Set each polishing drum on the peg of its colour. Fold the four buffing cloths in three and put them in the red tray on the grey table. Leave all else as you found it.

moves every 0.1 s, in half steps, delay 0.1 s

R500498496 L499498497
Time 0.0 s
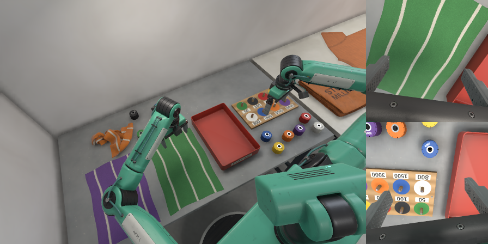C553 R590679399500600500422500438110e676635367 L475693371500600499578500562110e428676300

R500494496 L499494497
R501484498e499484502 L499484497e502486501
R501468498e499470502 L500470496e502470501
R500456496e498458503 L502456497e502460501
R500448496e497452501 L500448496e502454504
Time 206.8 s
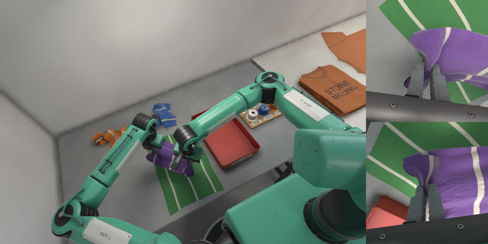C553 R492704347500600500408500539006e573638389 L453704364500600500592500461010e409651282

R564496529498524499500 L580496560502524501500e547506585
R566498531501524498500 L585496561500524500500e551504582
R567498532501526498500 L586496562500524500500
R567496532500526500500 L588494563502526501500
R565496532500526500500 L588496563502526501500
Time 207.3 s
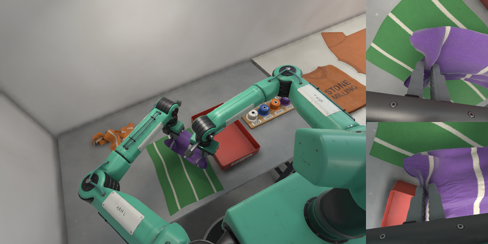C553 R509704356500600500419500559006e591638395 L474703381500600499581499441010e422652305

R562496533498526499500 L587496560502524501500
R560498532498524499500 L587496557503524499500
R558498531500524500500 L583496555503524499500
R557496530501524498500 L580496553502522501500e578488561
R552496529501522498500 L578496549502520501500e576486553
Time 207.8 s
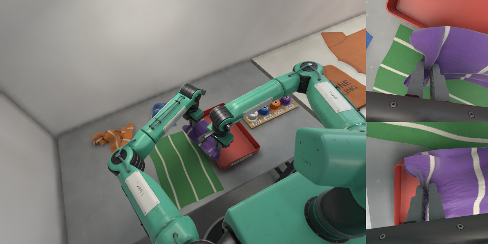C553 R525703365500600500435500576006e611638398 L498703398500600499565499424010e441652324

R546498528500520500500 L572496546503520499500e576490548
R542498523498518499500 L565496539503518499500
R539496521498516499500 L560496536502516501500
R534496521501516498500 L553496532502516501500
R531498519501514498500 L546496528500514500500
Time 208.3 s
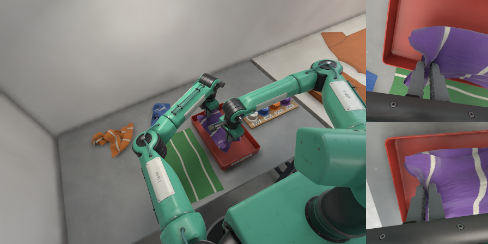C553 R538703373500600499450500587006e626637397 L517703410500600499550500413009e460649336

R524498515500512500500 L539498521501510498500
R517502510500510500500 L530502516503508499500
R510524503 L515522509
R503548499 L503546502
R499558497 L497560498
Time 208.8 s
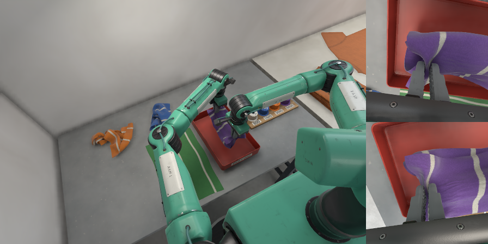C553 R544705377500600500459500591006e633638396 L527704416500600500542500409009e472649341

R498560496 L498560499e513522498
R498560496 L499558497e516522500
R498556496 L499552497
R500534496 L499532497
L498510496
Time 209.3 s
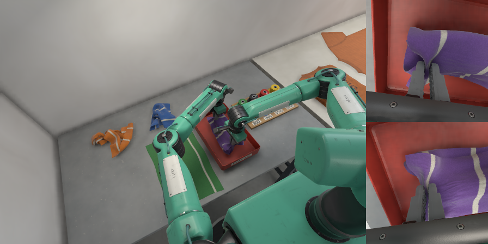C553 R544721377501600500459500591006e632646395 L527721416500600500542500409009e474656339

R498500496
hold
R499498497
hold
R499500497 L500498500
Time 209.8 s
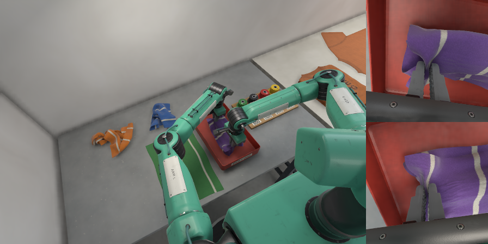C553 R544723377500600500458500591006e632647395 L526722416500600500542500409009e474657339

R498506496 L498506499
R498514496e497504501 L498514499
R499520497e497504501 L497520498
R499520497 L498520499
R498520496 L498520499
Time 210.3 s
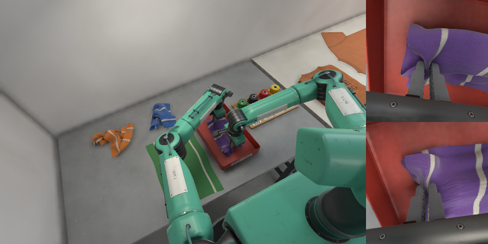C553 R544726377500600500458500591006e631648395 L526726417500600500542500409009e475658339

R498518496 L498518499
R499518497 L496518500
R499518497 L497518501
R498520496 L498520499
R498518496 L498518499
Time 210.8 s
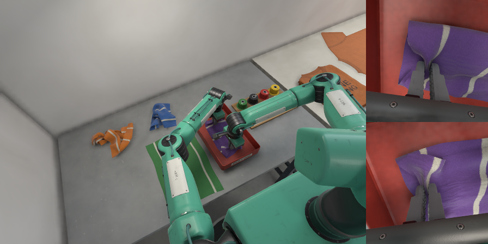C553 R544732378500600500458500591006e630651395 L526732417500600500542500409009e477661338

R499512497 L497510498
hold
L498498499500500500500
hold
hold
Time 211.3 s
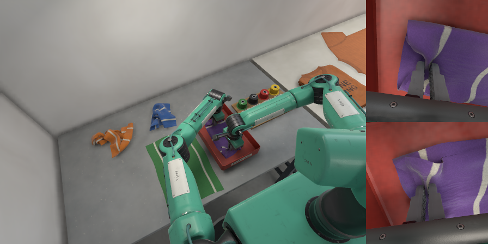C553 R544734378500600500458500591006e630652394 L526734417500600500541500409009e478663338

hold
R499502497 L497500498
R500504496 L497504498
L499504497
L499502497
R499500497
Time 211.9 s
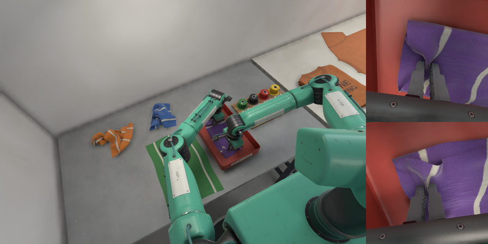C553 R544735378500600500458500591006e630653394 L526735417500600500541500409009e479663338

hold
R499500495499500502505 L498500499500500500515
R501500494 L497500501500500500507
R502500492500500500507 L496500502501500498515
R502498492 L496500502
R501498491500500500507 L495500504500500500523
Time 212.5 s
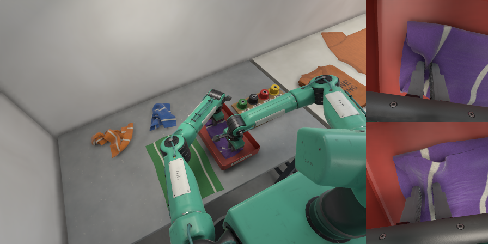C553 R544735377500600500458500591018e630653394 L525735418500600500541500409009e479663338

R501498491 L497500505
R502498492500500500506 L498498503502500501510
R502500492 L498498503
R502500492500500500507 L495498504500500500508
R502498492 L495498504
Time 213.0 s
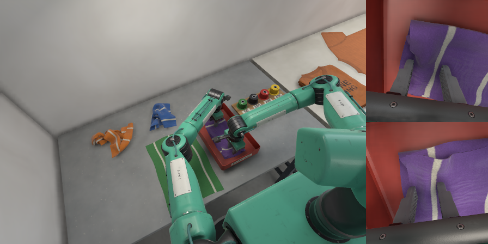C553 R545735375500600500458500591037e631653394 L525735420500600500541500409048e481663339

R502498492500500500506 L496498502500500500508
R501498491 L496498502
R500498493 L496498502
R500498496 L497498501
hold
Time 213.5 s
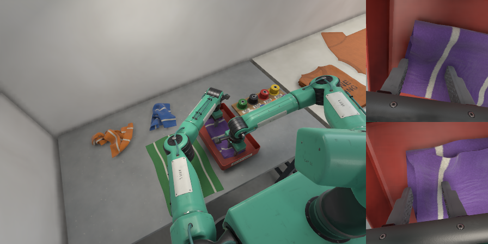C553 R545735374500600500458500591043e631653394 L524735421500600500541500409056e483662339

hold
L499498497
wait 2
R498498496
L497498498
R498500496
L498498496
hold
